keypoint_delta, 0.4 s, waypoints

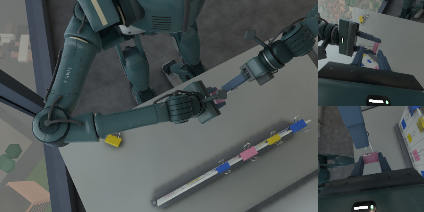R 182 818 230, 62 71 34, 47 1 -88, 40. L 209 762 247, -63 71 -33, 59 70 40, 38. Base. Camera 1003, 1 97 24, 100 -1 0

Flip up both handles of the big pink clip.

R500500500518500466481499536 L497534498505503497495497502 B500500500
